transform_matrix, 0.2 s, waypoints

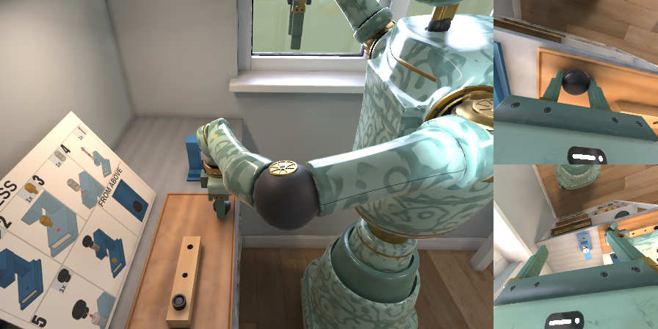R 341 -87 407, 0 0 -100, 0 100 0, 110. L 500 99 27, 0 1 -100, -8 100 1, 44. Base. Camera 397 641 589, 5 -79 -61, -100 -7 1
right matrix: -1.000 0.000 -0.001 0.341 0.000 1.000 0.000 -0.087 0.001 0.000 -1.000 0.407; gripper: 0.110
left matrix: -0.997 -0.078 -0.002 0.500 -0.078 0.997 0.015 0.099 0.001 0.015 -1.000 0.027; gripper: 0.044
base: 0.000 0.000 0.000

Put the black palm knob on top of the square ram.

left matrix: -0.997 -0.078 0.000 0.501 -0.078 0.997 0.014 0.095 -0.001 0.014 -1.000 0.038; gripper: 0.034
